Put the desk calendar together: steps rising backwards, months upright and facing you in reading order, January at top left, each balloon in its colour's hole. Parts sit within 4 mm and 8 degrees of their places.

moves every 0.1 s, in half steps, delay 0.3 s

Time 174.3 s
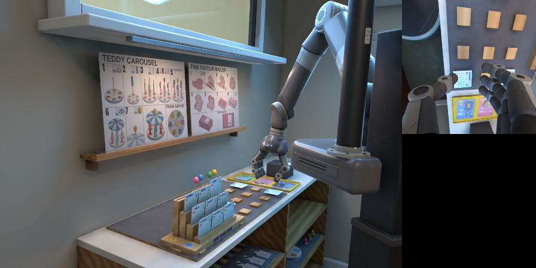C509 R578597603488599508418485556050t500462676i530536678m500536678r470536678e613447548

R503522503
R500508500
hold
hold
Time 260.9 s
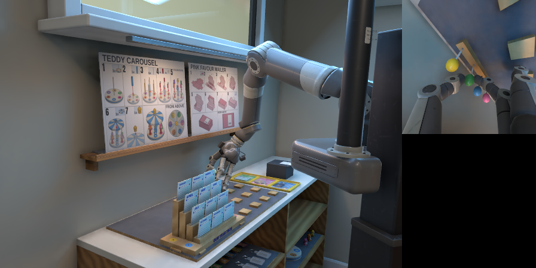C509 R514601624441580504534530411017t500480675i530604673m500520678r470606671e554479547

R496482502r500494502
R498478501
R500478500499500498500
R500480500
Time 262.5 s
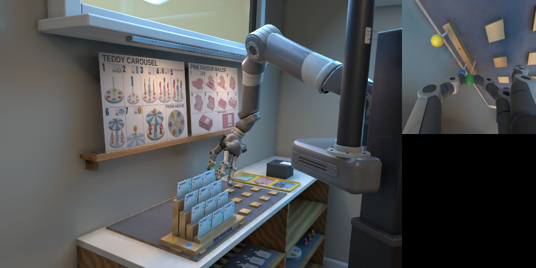C509 R517592604448585495550526417017t500480675i530604673m500520678r470594676e550464534

R507498401497474499500
R506498399497474499500
R506500399497474499500
R505500402497474499500e489480459
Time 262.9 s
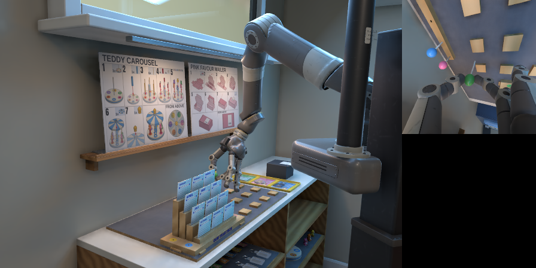C509 R518592582450585485565526429017t500480675i530604673m500520678r470594676e548457526

R505500402499474498500
R505500406499474498500
R506502414497476499500
R504514444497484499500
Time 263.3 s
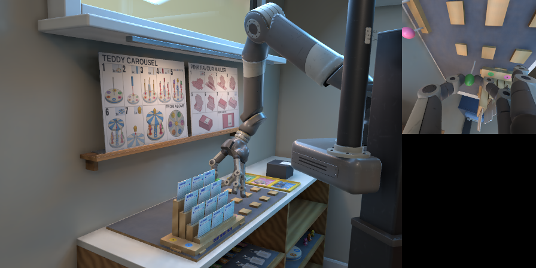C509 R520592559454585475578525442017t500480675i530604673m500520678r470594676e546452517

R501524473
R500520491
R501508497498498501500
R502500499500498500500
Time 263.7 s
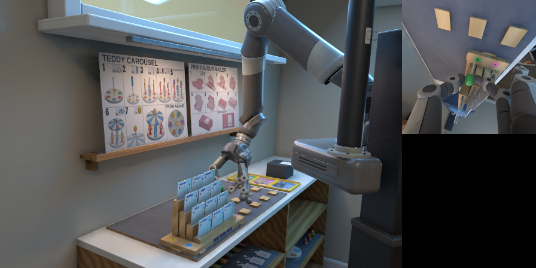C509 R521594544459586469585524454017t500480675i530604673m500520678r470594676e545451513

hold
hold
hold
hold
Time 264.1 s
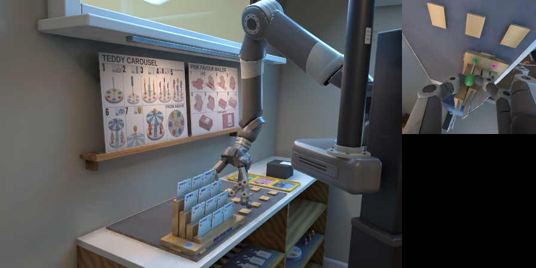C509 R521595543459586468586524455017t500480675i530604673m500520678r470594676e544452513

R500502500
R499506498
R499506498
R499504498
R499502498
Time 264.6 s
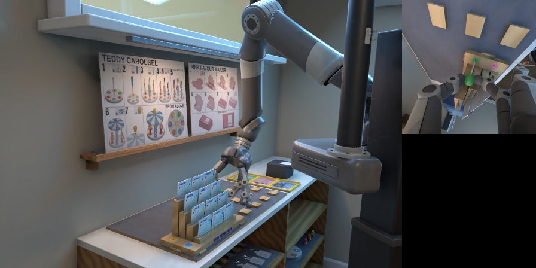C509 R521596543459586468586524455017t500480675i530604673m500520678r470594676e544452514

R499502498
R498504496
R498504496
R500504500
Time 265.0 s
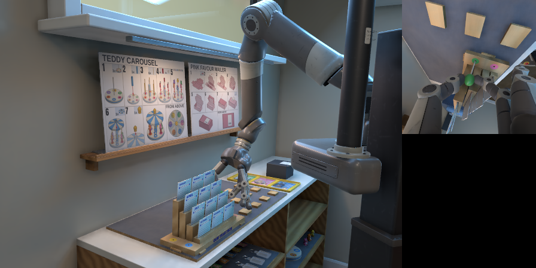C509 R521597542459586468586524455017t500480675i530605673m500520678r470594676e544453514

hold
R500502500
hold
hold
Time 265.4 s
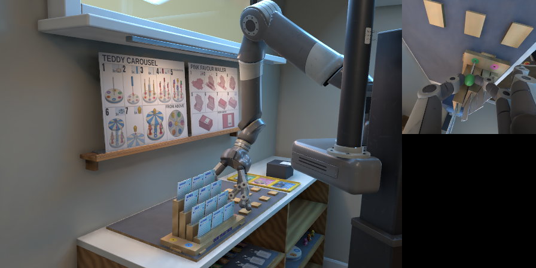C509 R520598542460586468586524455017t500480675i530605672m500520678r470594676e543453514

hold
R500504500498500501500
R503508501
R501510502499500503500
R500510500499500503500
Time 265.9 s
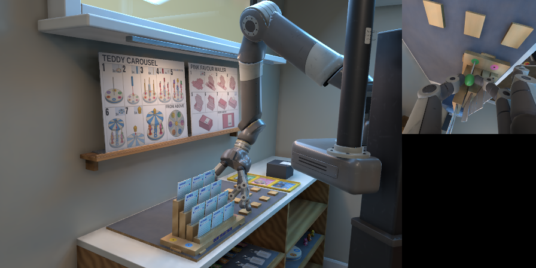C509 R520598542459586468586524455017t500480675i530605672m500520678r470594676e543454514

R500508500
R500504500t500507498i500502498m500488496
R500502500t500502499i500501499m500496499
Rt500499500i500501500m500501500
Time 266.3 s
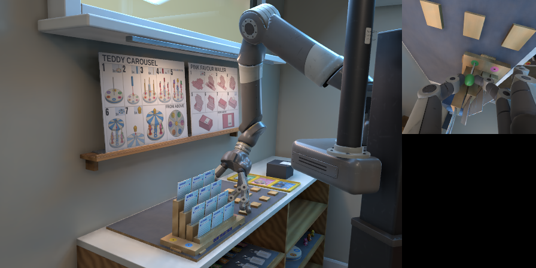C509 R521600542458585467586524454017t500480675i530605672m500520678r470594676e543456516

Rt500498500m500502500
Rt500497500m500503500
Rt500496500m500504500
Rt500494500i500510493m500505500r500513493
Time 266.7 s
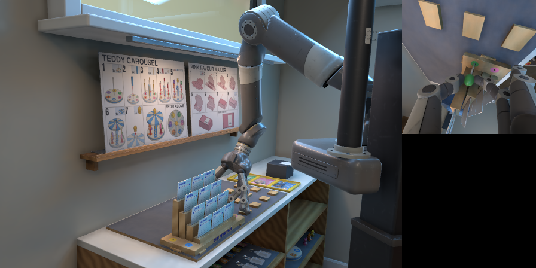C509 R520600542458585467586524454020t500478675i530603674m500521678r470594676e543456517

Ri500513491r500522488
Rt500496500i500515489
Ri500511491r500513492
Ri500507494r500511492
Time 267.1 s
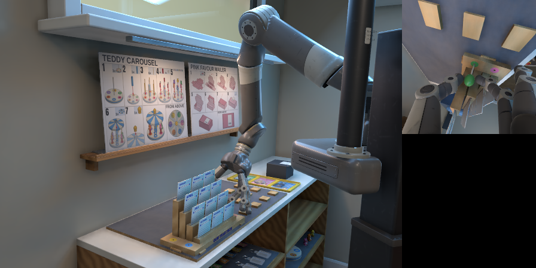C509 R520600542458585467586524454029t500474675i530609669m500526678r470601673e543456517

Ri500504496
Ri500505496r500505495
hold
hold
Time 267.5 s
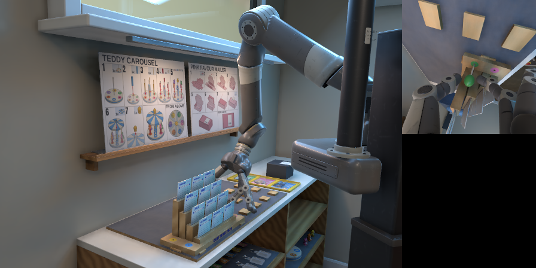C509 R520600542458585467586524454033t500471676i530621660m500527678r470621660e543456517

R509486505i500501499
R515470513e511484495
R514462533496502502500r500501500e516484506
R508464553494506502500e521492524
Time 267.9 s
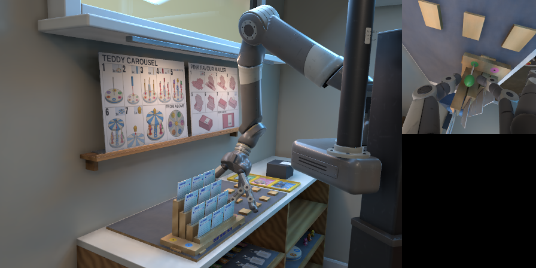C509 R521600542458585467586524454033t500471676i530625657m500527678r470624657e543455516

R495478579492510506500t500503500i500498502m500495499r500497503e520512546
R480494594491512508500t500499500i500500499m500500501r500499501
R472502602489512509500t500502499i500499501m500496499r500499501
R472504602489514509500t500499500i500501499m500501500r500501499
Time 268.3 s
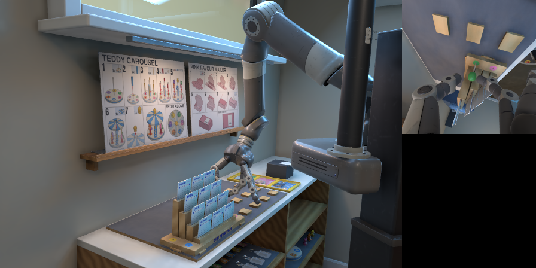C509 R523592551456583466584524451033t500471676i530625657m500527678r470625656e547454521

R474504601489514509500i500504497m500501500
R471502600490514511500i500503497
R472502602491514510500i500501499r500502498
R471504600491514510500
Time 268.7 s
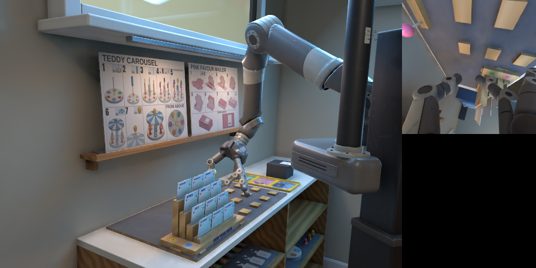C509 R517593573448577464577524441030t500472675i530623659m500525677r470624658e552465537

R471506593491514508500e525568552
R471508583491514508500
R469516549494510507500
R472520516
